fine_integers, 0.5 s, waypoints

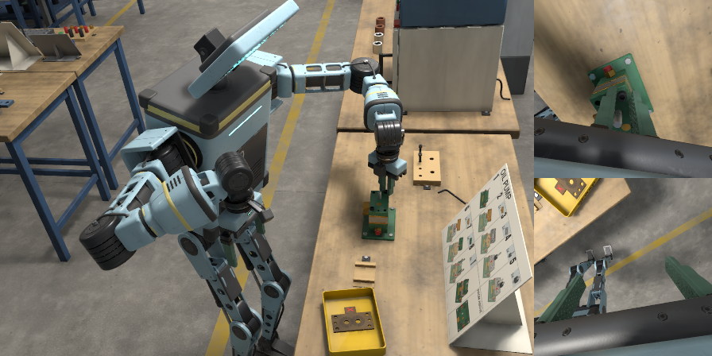R 340 -360 321, -1 0 -100, 0 -100 0, 110. L 460 209 112, -1 1 -100, 95 -31 -2, 19. Base. Camera 956 -1090 1196, -48 65 -59, 85 52 -11
33986,-36000,32066,-31408,10,81,11000,45994,20889,11172,-25231,-18400,36,1914,0,0,0

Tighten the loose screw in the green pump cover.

34030,-35979,32075,-31409,33,-7,11000,45995,20919,11143,-27053,-15580,33,127,-10,12,1
